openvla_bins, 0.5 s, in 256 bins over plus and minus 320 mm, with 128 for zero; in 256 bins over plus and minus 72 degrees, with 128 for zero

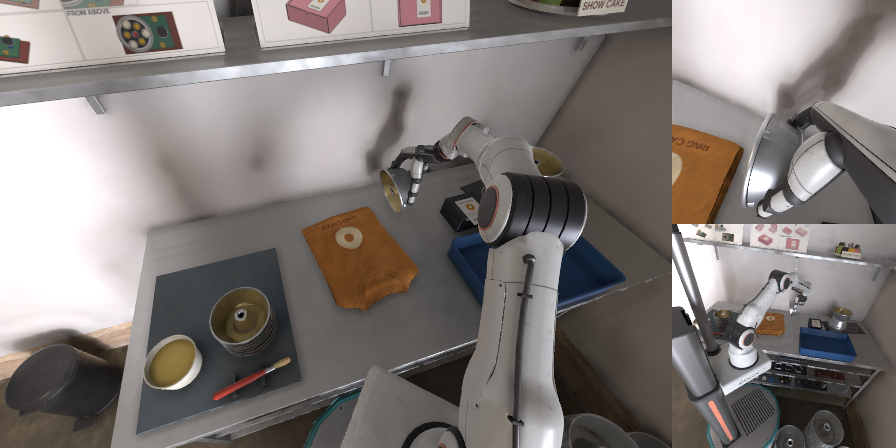R 229 -134 965, -23 72 66, -25 -70 67, 135, tips 21 -12 176, 34 148 177, 9 141 178, -14 61 80, -31 60 72. Base. Head 26 50. Camera 1645, 0 -64 -77

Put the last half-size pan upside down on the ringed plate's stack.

146 116 125 139 156 85 225 128 128 128 128 128 128 128 128 128 128 128 128 128 128 128 128 128 128 128 128
